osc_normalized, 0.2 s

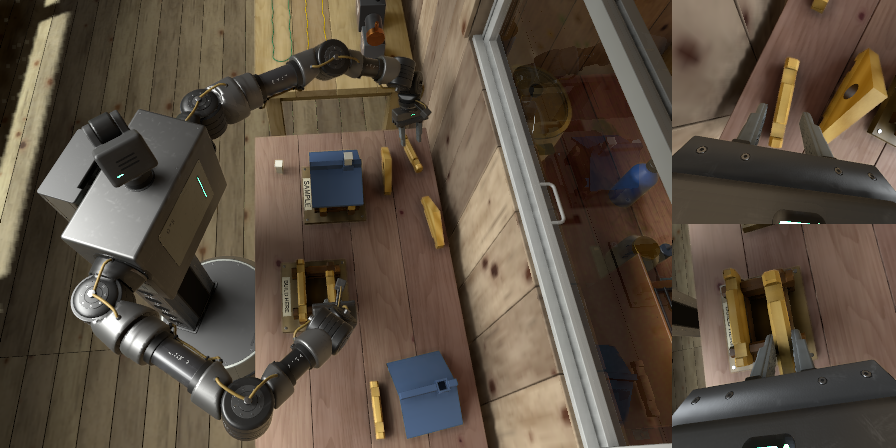R 503 -30 121, -21 50 -84, 93 38 0, 22. L 586 611 70, 25 -34 -90, -81 -59 0, 47. Base. Camera 617 -417 1428, -12 43 -90, 96 29 1

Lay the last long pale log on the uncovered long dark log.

[-0.075, 0.227, -0.042, 0.010, 0.001, -0.027, 1.00, 0.000, 0.000, 0.000, 0.000, 0.000, 0.000, 0.15, 0.000, 0.000, 0.000]
